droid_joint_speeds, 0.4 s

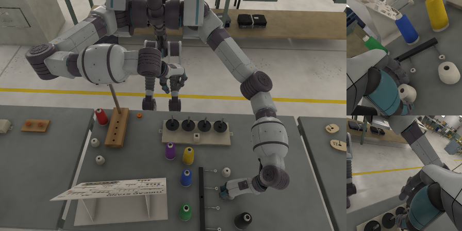R joints 124 28 -80 111 125 -74 -47, 502 101 1114, -1 0 -100, -64 77 1, 33, tips 21 31 153, 34 85 155, 9 84 155. L joints 92 42 -59 49 104 -78 -83, 864 400 789, 1 0 -100, -17 98 0, 40, tips 21 -27 153, 34 -88 155, 9 -88 155. Torso joints 413. Base. Camera 1183 134 1850, -58 -2 -81, -5 100 0

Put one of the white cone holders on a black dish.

[0.00, 0.00, 0.00, 0.00, 0.00, 0.00, 0.00, 0.72, 0.000, 0.000, 0.000, 0.000, 0.000, 0.000, 0.000, 0.000, 0.000, 0.00, 0.00, 0.00, 0.00, 0.00, 0.00, 0.00, 0.76, 0.001, -0.003, 0.000, 0.000, 0.015, 0.000, 0.000, 0.014, 0.000, 0.000, 0.000, 0.000, 0.000]
